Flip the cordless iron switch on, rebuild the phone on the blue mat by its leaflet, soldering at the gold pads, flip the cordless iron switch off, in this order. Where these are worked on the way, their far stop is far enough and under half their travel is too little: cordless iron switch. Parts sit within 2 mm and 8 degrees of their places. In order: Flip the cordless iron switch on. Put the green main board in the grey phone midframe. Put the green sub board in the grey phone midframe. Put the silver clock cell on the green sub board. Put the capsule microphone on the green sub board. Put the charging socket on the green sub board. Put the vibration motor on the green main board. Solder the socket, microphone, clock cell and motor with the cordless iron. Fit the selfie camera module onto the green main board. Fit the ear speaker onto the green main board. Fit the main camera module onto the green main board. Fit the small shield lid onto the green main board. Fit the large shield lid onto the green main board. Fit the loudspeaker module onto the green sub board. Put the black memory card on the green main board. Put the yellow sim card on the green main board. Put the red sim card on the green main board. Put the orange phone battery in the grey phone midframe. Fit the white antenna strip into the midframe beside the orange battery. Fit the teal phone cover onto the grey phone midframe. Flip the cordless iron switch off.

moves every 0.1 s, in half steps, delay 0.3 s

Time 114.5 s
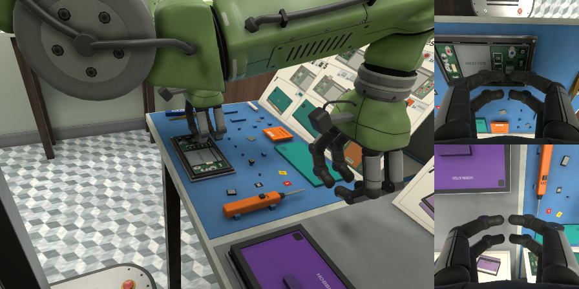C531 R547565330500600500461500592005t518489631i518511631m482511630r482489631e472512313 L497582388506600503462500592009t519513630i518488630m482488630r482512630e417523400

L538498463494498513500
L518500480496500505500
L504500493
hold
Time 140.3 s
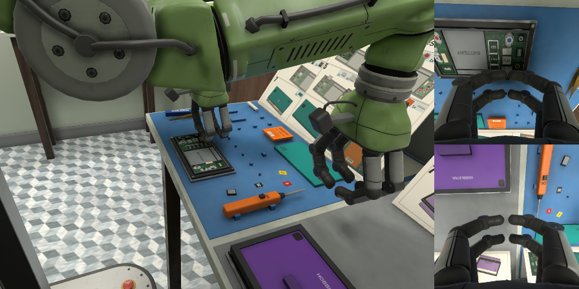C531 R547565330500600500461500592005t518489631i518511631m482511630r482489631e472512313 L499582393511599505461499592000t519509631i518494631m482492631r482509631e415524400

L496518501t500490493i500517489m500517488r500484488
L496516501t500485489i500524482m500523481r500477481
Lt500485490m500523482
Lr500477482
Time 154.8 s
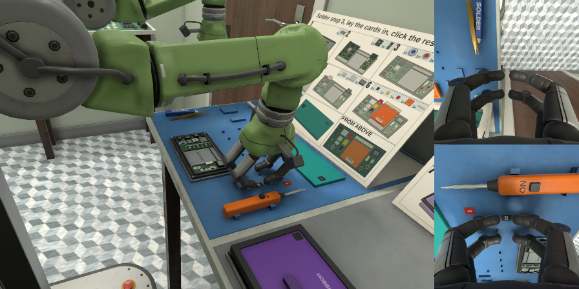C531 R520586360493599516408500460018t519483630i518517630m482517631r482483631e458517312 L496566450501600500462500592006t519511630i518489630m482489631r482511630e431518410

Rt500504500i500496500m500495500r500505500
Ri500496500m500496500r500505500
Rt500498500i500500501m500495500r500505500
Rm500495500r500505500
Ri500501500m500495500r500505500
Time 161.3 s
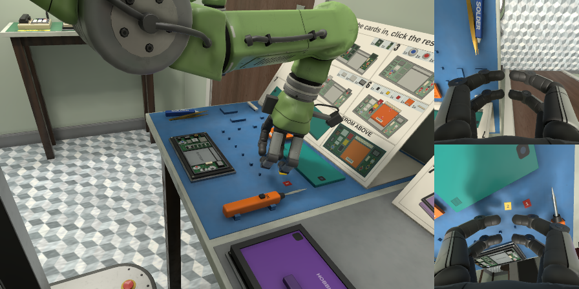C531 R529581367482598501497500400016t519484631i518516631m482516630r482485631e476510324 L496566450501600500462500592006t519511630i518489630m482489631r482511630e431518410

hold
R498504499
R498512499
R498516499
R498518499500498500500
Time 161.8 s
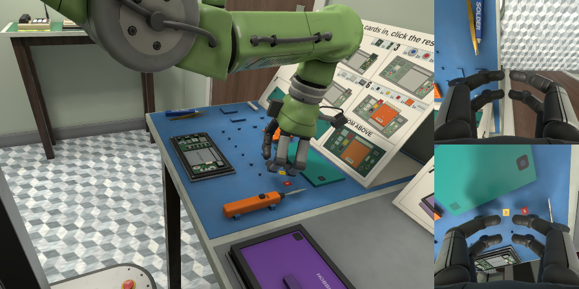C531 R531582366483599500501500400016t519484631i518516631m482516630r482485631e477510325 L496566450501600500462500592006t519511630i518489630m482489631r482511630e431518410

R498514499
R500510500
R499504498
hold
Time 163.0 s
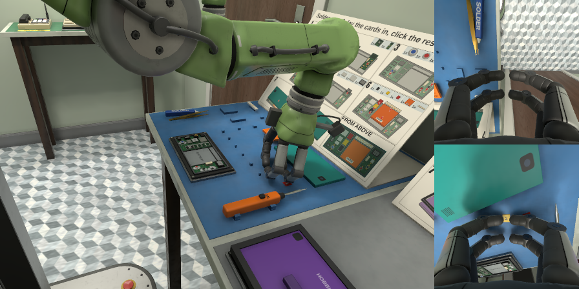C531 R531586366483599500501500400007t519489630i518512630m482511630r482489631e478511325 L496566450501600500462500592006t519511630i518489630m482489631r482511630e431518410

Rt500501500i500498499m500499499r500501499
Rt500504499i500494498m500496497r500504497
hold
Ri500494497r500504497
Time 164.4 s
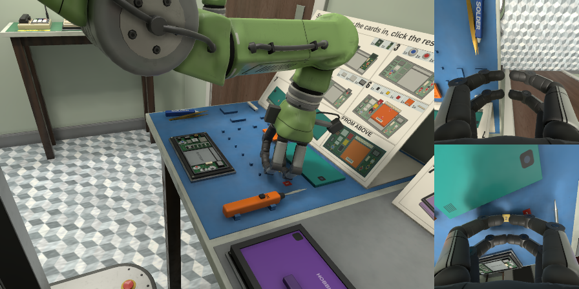C531 R530584367483599500502500400006t519489631i518511631m482506630r482494630e477511325 L496566450500600500462500592006t519511630i518489630m482489631r482511630e431518410

R400496535499474502500
R399498537499474502500
R402500535499474502500
R416498529502476501500
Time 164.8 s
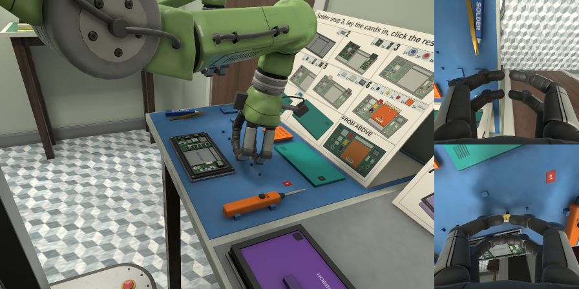C531 R516581372484599498513500401006t519489631i518511631m482506630r482494630e467511322 L496566450501600500462500592006t519511630i518489630m482489631r482511630e431518410

R430500523502480501500
R454504515501488502500
R475506507
R491504502
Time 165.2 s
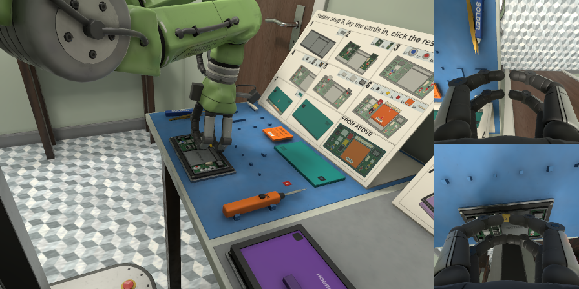C531 R493581380485599494533499406006t519489631i518511631m482506630r482494630e461512320 L496566450500600500462500592006t519511630i518489630m482489631r482511630e432518410

hold
hold
hold
R499500498511498503500
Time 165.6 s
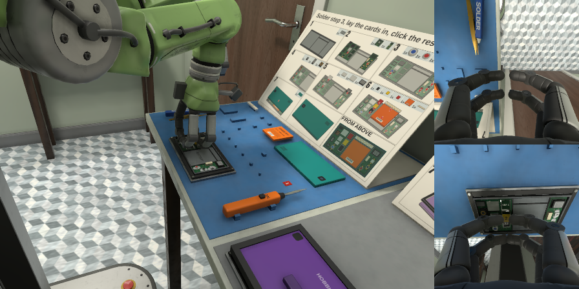C531 R487582382484599493538500408006t519489631i518511631m482506630r482494630e459512319 L496566450501600500462500592006t519511630i518489630m482489631r482511630e432518410

R501500498521498508500
R501502496
R499504496506500502500
R499504498
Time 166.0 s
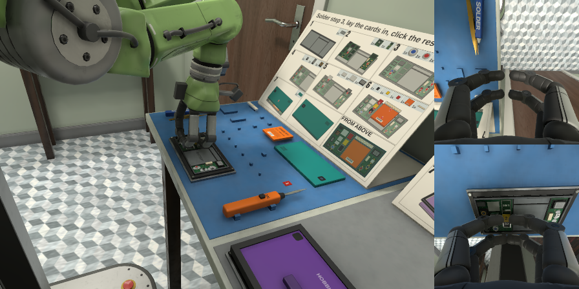C531 R487582383484598494538501408006t519489631i518511631m482506630r482494630e459513318 L496566450501600500462500592006t519511630i518489630m482489631r482511630e431518410

R498504499t500503499i500495498r500503499
Rt500501500i500498500m500499500r500501500
Rt500499500i500501500m500501500r500499500
Rt500498500i500501500r500499500
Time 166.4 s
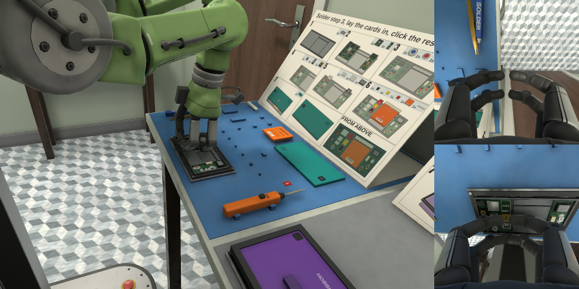C531 R487583382480598503539510408006t519489631i518511631m482506630r482494630e458513316 L496566450501600500462500592006t519511630i518489630m482489631r482511630e432518410

Rt500497500i500503500m500502500r500498500
Rt500497500i500503500m500503500r500498500
Rt500497500i500501500
hold
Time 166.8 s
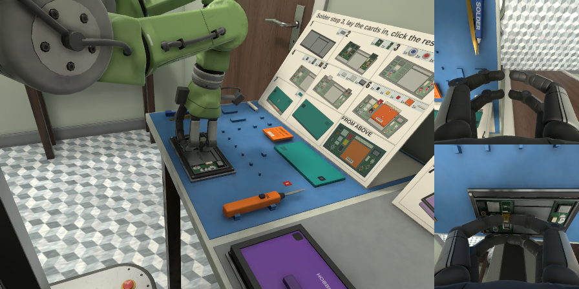C531 R487583382480598503539510408007t519488631i518512631m482507630r482493630e458514316 L496566450501600500462500592006t519511630i518489630m482489631r482511630e432518410

hold
hold
R503492497
R510486495500504500500t500498501i500502500m500502500r500497500e502488501 Le500502500
R522486490500518500500t500496500i500505500m500507500r500492500
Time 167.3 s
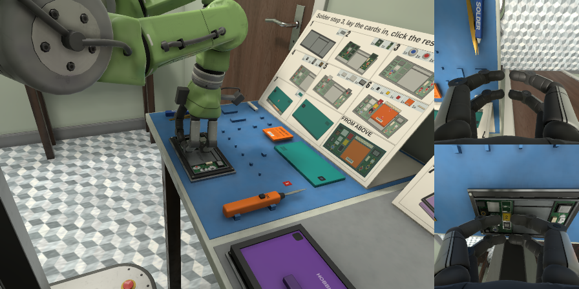C531 R487583382480598503539510408012t519485630i518514631m482510630r482491630e458514316 L496566450501600500462500592006t519511630i518489630m482489631r482511630e432518410

R534492483498534501500t500497500m500507500r500492500
R545496476496550501500
R554498474496562501500
R558498474496566501500
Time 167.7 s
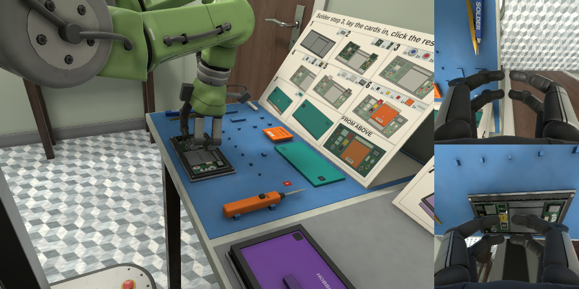C531 R491581381480598504531510405018t519482631i518516631m482514630r482487630e458512316 L496566450501600500462500592006t519511630i518489630m482489631r482511630e432518410

R560498474496566501500
R558498474496564501500r500499500
R559500472497564503500
R558498474497564503500
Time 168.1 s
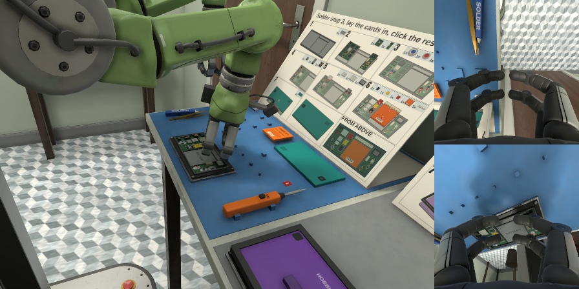C531 R502580376482598510487508401021t519481631i518518631m482517630r482483630e459513315 L496566450501600500462500592006t519511630i518489630m482489631r482511630e432518410

R558498474497566503500
R558498474498566501500
R558500474498566501500
R556500475499566504500
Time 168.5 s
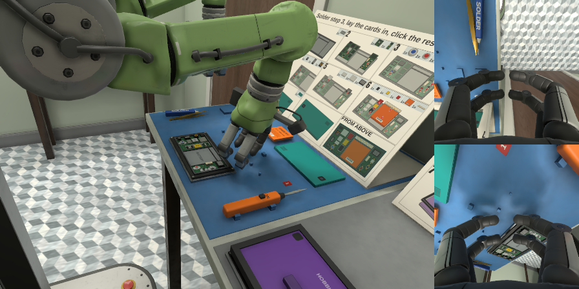C531 R515580371485598516443504418021t519481631i518518631m482518630r482482630e462514315 L496566450501600500462500592006t519511630i518489630m482489631r482511630e432518410

R553498476499564504500
R546498478499554502500
R537500482499542502500
R524504488500526500500
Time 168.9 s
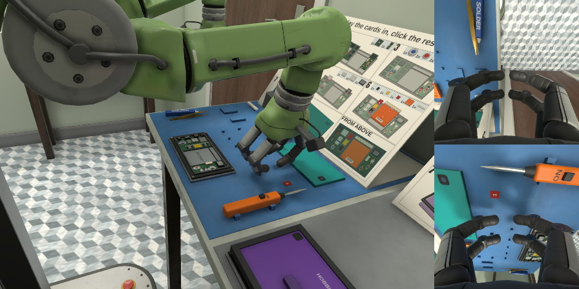C531 R528581366491597520411501455021t519481631i518518631m482518630r482482630e465515316 L496566450501600500462500592006t519511630i518489630m482489631r482511630e431518410

R512506493500512500500
R506504495
hold
R498500499
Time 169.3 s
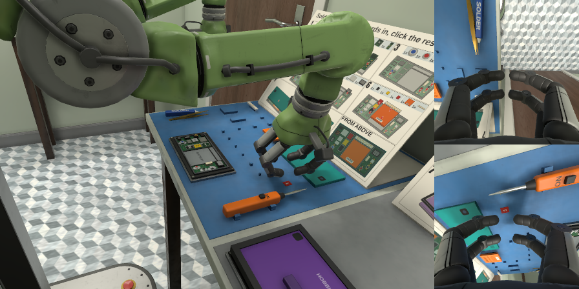C531 R535581363495597522402500480021t519481631i518518631m482518630r482482630e468515316 L496566450501600500462500592006t519511630i518489630m482489631r482511630e431518410

hold
R498500499
R498506499
R498512499
R498516499
R498518499
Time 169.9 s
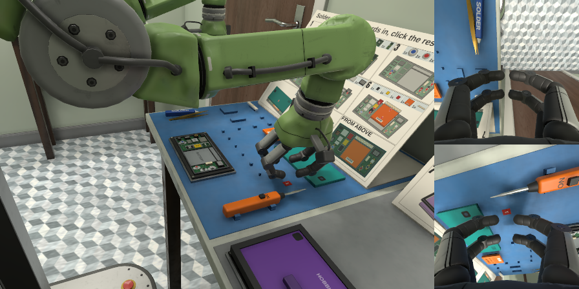C531 R535582363495597522402500480021t519481631i518518631m482518630r482482630e468515316 L496566450501600500462500592006t519511630i518489630m482489631r482511630e431518410

R498514499
R498510499
hold
hold
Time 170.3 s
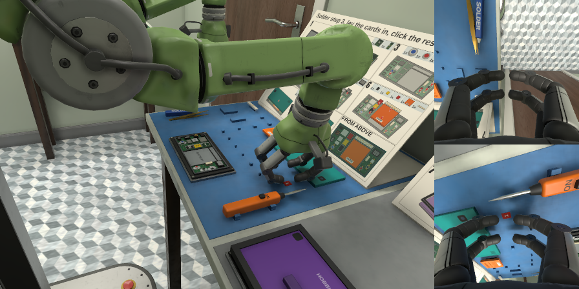C531 R535585363495597522402500480021t519481631i518518631m482518630r482482630e469516316 L496566450501600500462500592006t519511630i518489630m482489631r482511630e431518410

hold
Rt500503500i500497500m500498500r500502500
Rt500502500i500498500
Rt500503499i500495498m500495498r500505498
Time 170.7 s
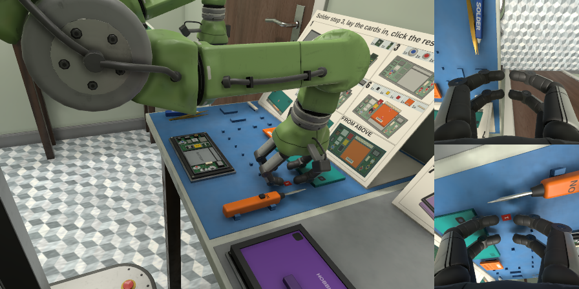C531 R535586363496597522402500480020t519481630i518518630m482518630r482482630e469516316 L496566450501600500462500592006t519511630i518489630m482489631r482511630e431518410

R499502498t500503499i500495498m500495498r500505498
R499502498500498500500i500495498
R497498497500488500500r500503499
R494496498500480500500t500502500i500498500m500498500
R496496499500486500500t500499501i500503502m500503502r500498502
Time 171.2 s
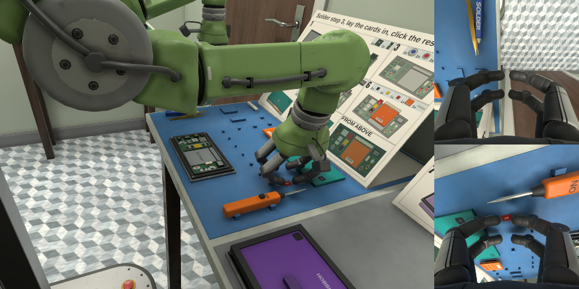C531 R535586363496597522402500480015t519484630i518515629m482514629r482485629e469516316 L496566450501600500462500592006t519511630i518489630m482489631r482511630e432518410

R498498499500494500500
Ri500503502r500497502
hold
Rt500496501i500504501m500504501r500496501
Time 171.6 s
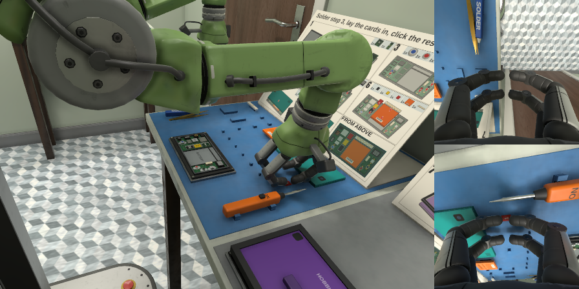C531 R535586362493597521404500471009t519487629i518512629m482512629r482488629e469516317 L496566450501600500462500592006t519511630i518489630m482489631r482511630e431518410

hold
Ri500505500r500497500
hold
R498498499
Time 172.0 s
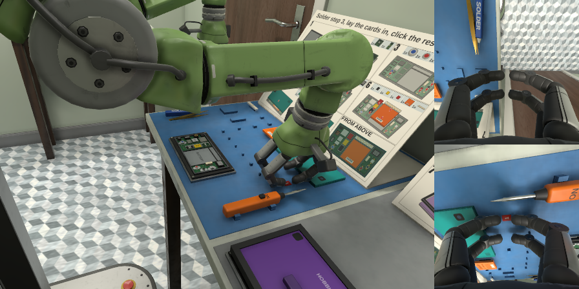C531 R535586362493597521404500470016t519484630i518516630m482516630r482484631e470516317 L496566450501600500462500592006t519511630i518489630m482489631r482511630e431518410

R498490499i500500501
R498484499i500499500
R501484498502502501500
R501486498504506501500i500499500
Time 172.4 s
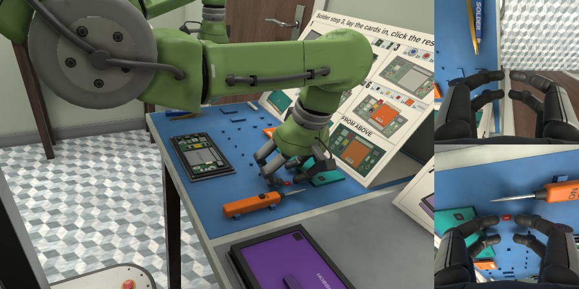C531 R535586362493597521404500470022t519482631i518520630m482518631r482482631e470516317 L496566450501600500462500592006t519511630i518489630m482489631r482511630e431518410

R501486498508510502500
R501488498510514503500
R501492498508512502500
R498496499504508501500
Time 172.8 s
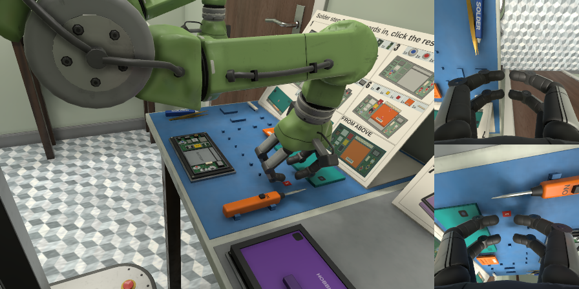C531 R535583362493597523404500473021t519481631i518519631m482518631r482482631e469515316 L496566450501600500462500592006t519511630i518489630m482489631r482511630e431518410

hold
R498498499
hold
hold
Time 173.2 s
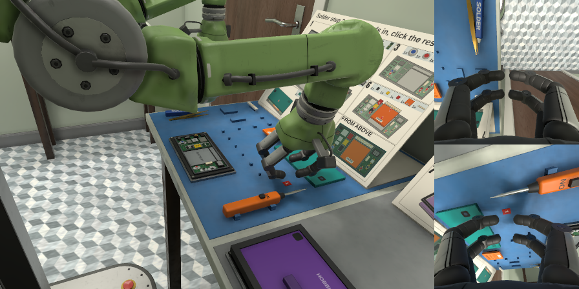C531 R535581362494596528402499481021t519481631i518518631m482518631r482482631e468516315 L496566450501600500462500592006t519511630i518489630m482489631r482511630e431518410

R498504499502504499500
R498512499502508499500
R499516498
R501518498
R500516500
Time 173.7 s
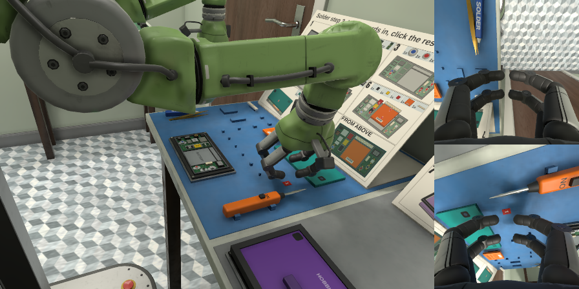C531 R535582363495596529402500482021t519481631i518518631m482518631r482482631e468516315 L496566450501600500462500592006t519511630i518489630m482489631r482511630e431518410

R498512499
hold
R496504499
Rt500503500i500497500m500497500r500503500
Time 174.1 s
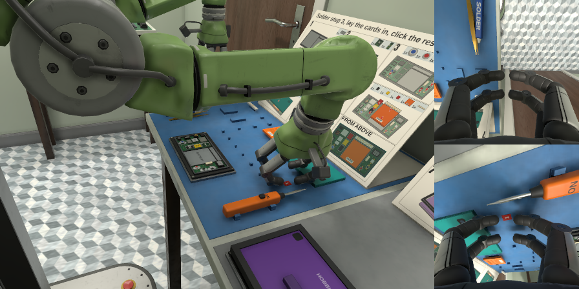C531 R536586363495596529401500484021t519481631i518518631m482518631r482482631e467517315 L496566450501600500462500592006t519511630i518489630m482489631r482511630e431518410

Rt500501500i500498500m500497499r500502499
Rt500503499i500495498m500494497r500505498
Rt500503499i500495498m500495497r500505498
R496502499500498500500
R494498498500488500500i500497499r500503499
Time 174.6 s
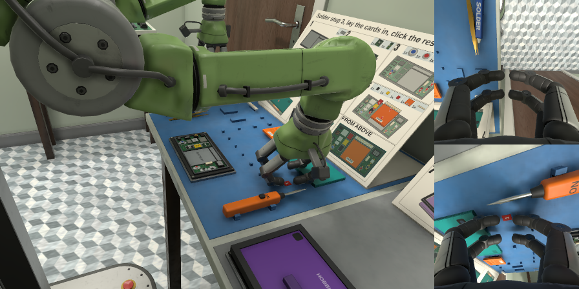C531 R536586363496596529401500484018t519483630i518517630m482516630r482484630e467517315 L496566450501600500462500592006t519511630i518489630m482489631r482511630e432518410

R494496498500480500500t500502500i500498500m500498500
R496496499500484500500t500500501i500502502m500504502r500497502
hold
Rt500499501i500503502m500504502
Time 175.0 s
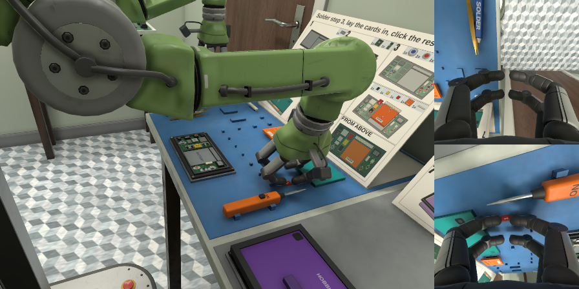C531 R535586363494596529402500478010t519486629i518512628m482511628r482488628e468517315 L496566450501600500462500592006t519511630i518489630m482489631r482511630e432518410

Rm500501501
R498494499
R498488499
R485482508
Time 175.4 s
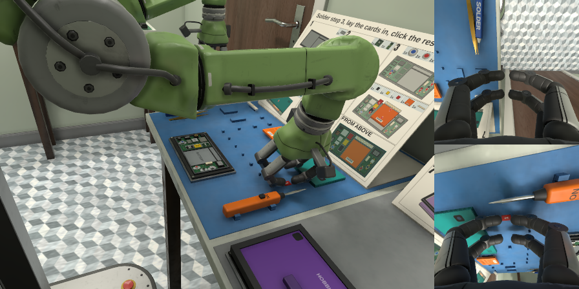C531 R535586363493596528404500474013t519486630i518514630m482515630r482486630e469516315 L496566450501600500462500592006t519511630i518489630m482489631r482511630e431518410

R467480519500498500500
R444482535500496500500
R425486549500494500500
R412492557500492500500
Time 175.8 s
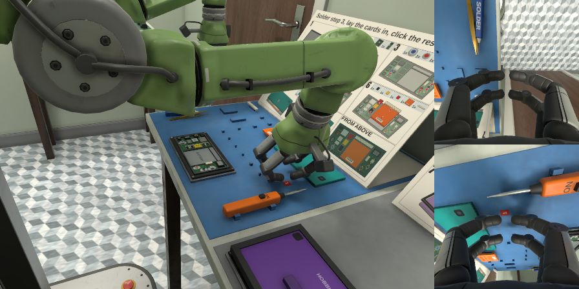C531 R533583364493596528404500474013t519485630i518515630m482515630r482485630e468516315 L496566450500600500462500592006t519511630i518489630m482489631r482511630e431518410

R409496560502492501500
R408498562501492502500
R409498560501492502500
R417498553501492502500
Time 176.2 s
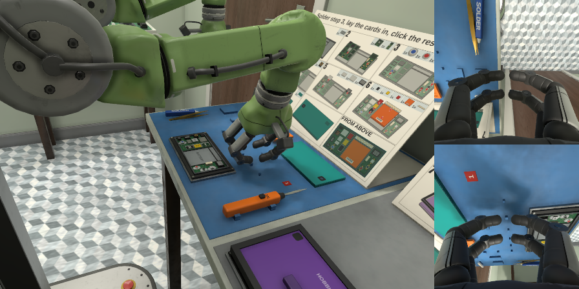C531 R517581374492596527405501469013t519485630i518515630m482515630r482485630e460517313 L496566450501600500462500592006t519511630i518489630m482489631r482511630e431518410

R430500544502494501500
R453502532502496501500
R470504518
R485504508
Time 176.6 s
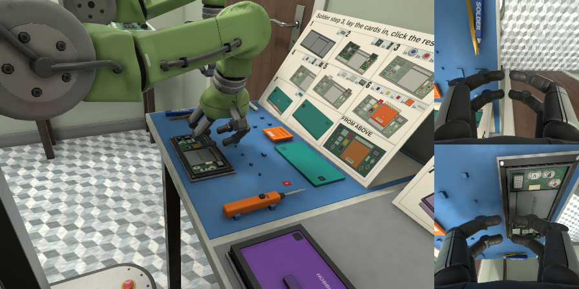C531 R499580386490596527407500464013t519485630i518515631m482515630r482485630e455517311 L496566450500600500462500592006t519511630i518489630m482489631r482511630e432518410

hold
hold
R499500496505500491500
R497502495510500482500
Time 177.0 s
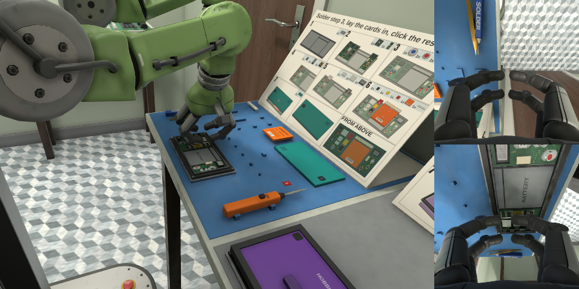C531 R494581390490596527407500463013t519485630i518515631m482515630r482485630e455518311 L496566450501600500462500592006t519511630i518489630m482489631r482511630e432518410

R497502497507500483500
R498502499
R500502500
R500504500
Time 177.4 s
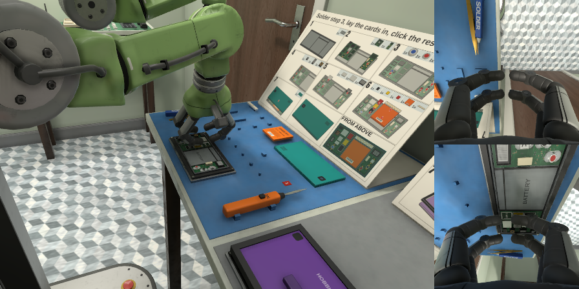C531 R494582390495595530407507463013t519485630i518515631m482515630r482485630e453518308 L496566450500600500462500592006t519511630i518489630m482489631r482511630e432518410

hold
R499500498
hold
hold
